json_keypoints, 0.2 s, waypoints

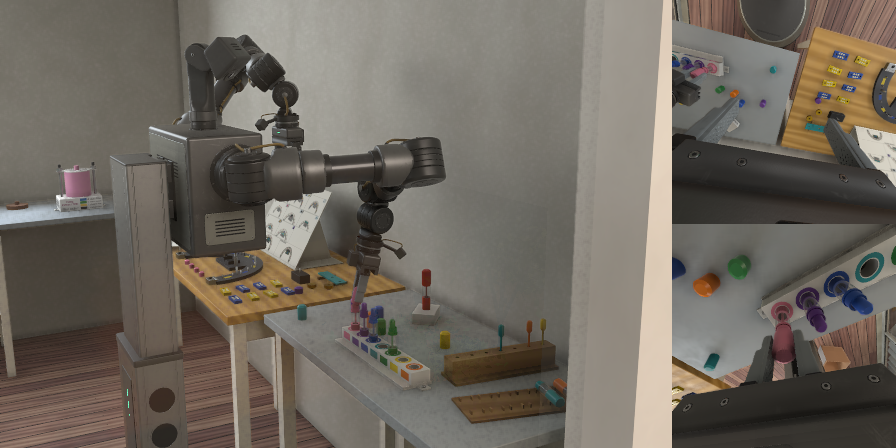R 397 -120 126, -22 6 -97, -26 -96 0, 25. L 332 159 421, 0 0 -100, 0 100 0, 110. Base. Camera -492 -1811 734, 43 88 -21, 90 -44 -2
{"right": {"points": [423.9, -127.3, 243.2, 403.2, -98.6, 126.3, 391.5, -141.7, 126.4]}, "left": {"points": [331.9, 158.9, 541.5, 331.8, 223.9, 421.5, 331.9, 93.9, 421.5]}, "base": [0.0, 0.0, 0.000]}

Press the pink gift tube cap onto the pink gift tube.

{"right": {"points": [429.4, -130.0, 237.5, 400.8, -110.6, 122.1, 395.2, -130.3, 122.0]}, "left": {"points": [331.2, 159.4, 541.8, 331.1, 224.4, 421.8, 331.2, 94.4, 421.8]}, "base": [-0.1, 0.0, 0.000]}
